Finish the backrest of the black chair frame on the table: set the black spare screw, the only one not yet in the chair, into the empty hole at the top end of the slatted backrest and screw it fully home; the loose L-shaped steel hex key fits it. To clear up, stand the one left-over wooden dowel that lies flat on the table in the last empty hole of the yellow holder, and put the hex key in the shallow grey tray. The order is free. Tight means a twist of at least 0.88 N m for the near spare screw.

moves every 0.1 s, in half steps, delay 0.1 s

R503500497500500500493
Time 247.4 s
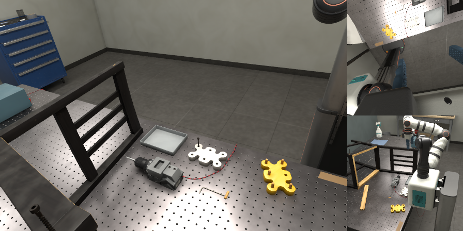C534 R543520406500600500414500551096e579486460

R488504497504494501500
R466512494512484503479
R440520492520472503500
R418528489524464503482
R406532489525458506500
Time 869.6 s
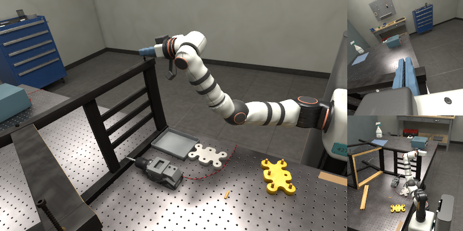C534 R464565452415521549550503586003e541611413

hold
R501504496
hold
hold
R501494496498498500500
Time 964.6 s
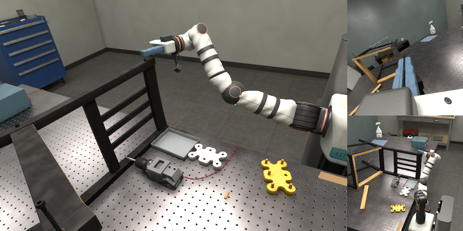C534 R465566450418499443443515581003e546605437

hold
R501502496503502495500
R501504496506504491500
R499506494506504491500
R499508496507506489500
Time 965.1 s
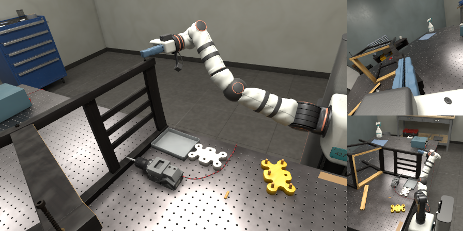C534 R465566449417503445446515583003e547601436

R499508496509516488500
R499508498509528488500
R496508499507542489500
R498508500506552491500
R498508500508558492500
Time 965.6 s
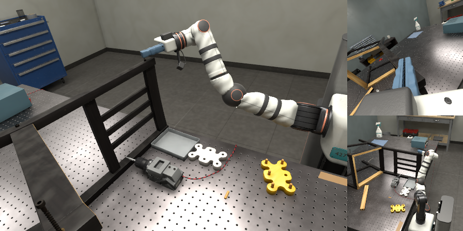C534 R465566450408513464466514593003e544607431

R498508500510568490500
R498508501510580490500
R497510503509584490500
R499510504509582490500
R501510502508574492500
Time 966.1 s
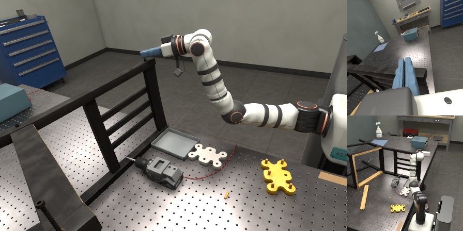C534 R464567451409520537538505592003e542613412

R501510502508564492500
R502508500506552493500
R500506498503530497500
R500506498500506498500
R500508498498486500500
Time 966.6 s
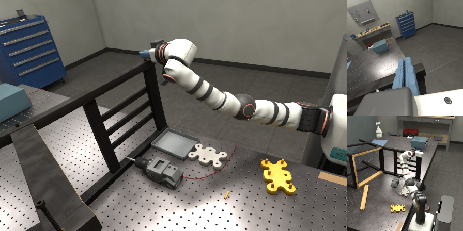C534 R465567452434521572574499568003e546603408

R501508496498472501500
R499506496495466503500
R499506496496470501500
R501506496498474501500
R501506496498480501500
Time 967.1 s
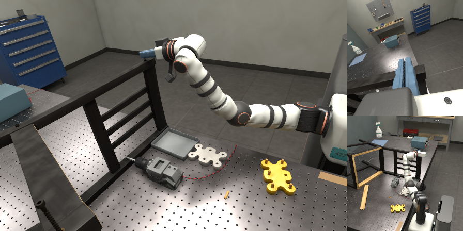C534 R465567451418521553555502584003e543611410

R501506496499490498500
hold
hold
R501498496499496498500
R499492496496488499500
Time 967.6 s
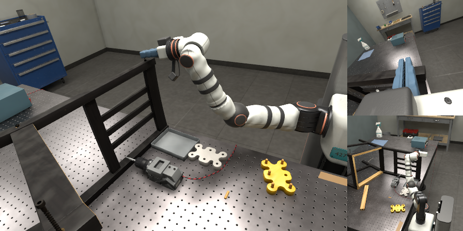C534 R465567451413520545547503588003e542613411

R497492495493456503500
R497494493490422508500
R500494492489408514500
R506494493488408516500
R512492494490424516500
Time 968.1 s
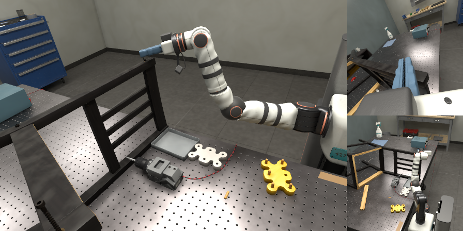C534 R463566450402516488490512599003e543610427

R511492496490448516500
R507496497491466514500
R504498499491470514500
R504500499489470514500
R504500501489472514500
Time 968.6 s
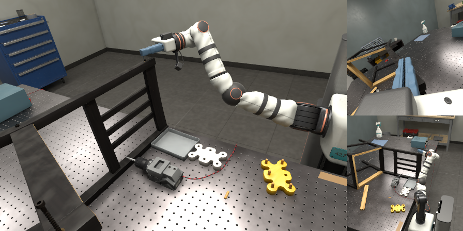C534 R465565449414502449449515585003e546605435

R504500499491480510500
R507502497497494503500
R505504495502502500500
hold
hold
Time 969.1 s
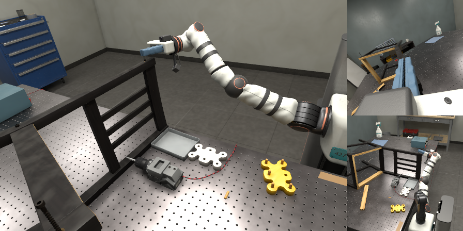C534 R465565450422493437437515576003e548601439

hold
hold
R502502499500504500500
R504504499500506500500
R505502497500504498500
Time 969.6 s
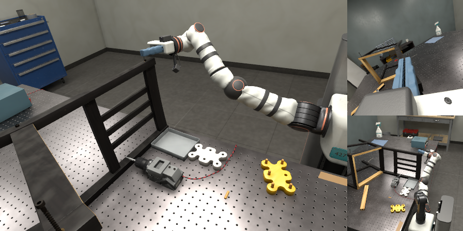C534 R465565450422493438438515577003e547604439

R507502497502504499500
R506502499502504499500
R504502499503504497500
R503502497503504495500
R503502497506504493500
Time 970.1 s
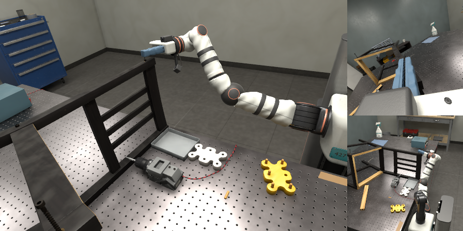C534 R466566450419495442442515580003e545608439

hold
hold
hold
R503502497503500495500
R501506496506502491500
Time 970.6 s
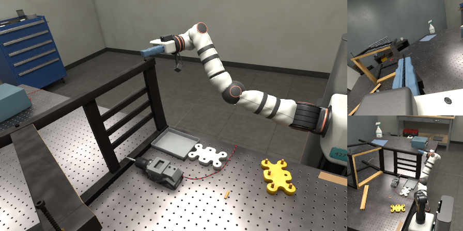C534 R465566450418499443444515581003e546606437

R501506496506504491500
R499506496507508489500
R499508496509516488500
R497508497509528488500
R496508499507542489500
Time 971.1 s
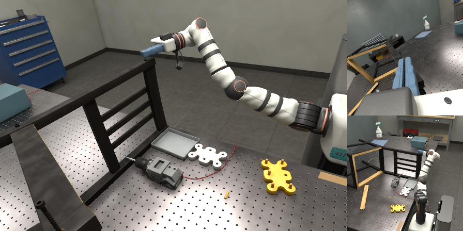C534 R465566449413510452454514587003e546603432

R498508500508552492500
R498508500508558492500
R498508500509568490500
R498508501509580490500
R497510503510586490500
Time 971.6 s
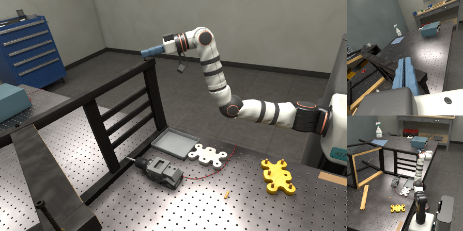C534 R465566450402518506508510599003e541615421

R499510504510584490500
R500510502509572490500
R501510502506562491500
R502508500506554493500
R500506498503532495500
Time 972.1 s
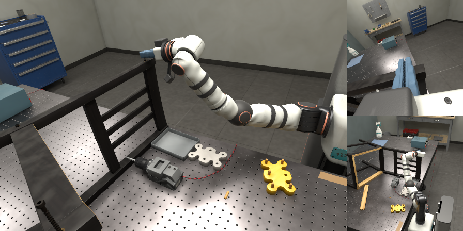C534 R465567451426521563565501576003e544608408

R500506498500506498500
R501508496498484501500
R501508496496470501500
R499506496496466501500
R501506496498472501500
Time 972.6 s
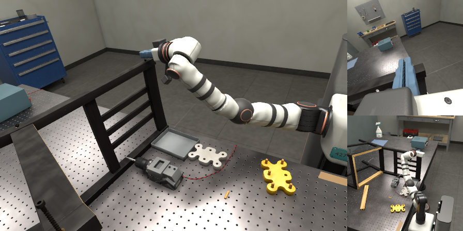C534 R465567451423521560561501579003e544610409

R501506496498476501500
R501506496498480500500
R501506496499488498500
R501506496499496498500
hold
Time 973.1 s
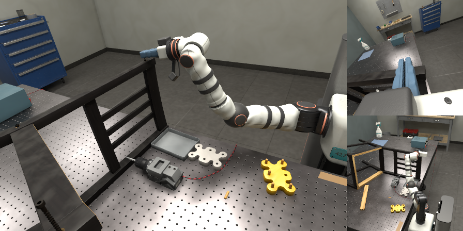C534 R465567451413520545546503589003e542613412

hold
R501498496499498498500
R499492496498490500500
R497492495493456503500
R497494493490420508500
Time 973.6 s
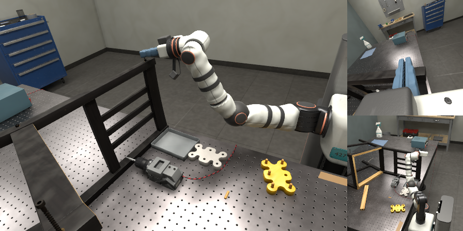C534 R464566451407521531533506594003e542612414

R500494492489408512500
R506494493491408514500
R512494494490422518500
R511492498487446520500
R507496497488462518500
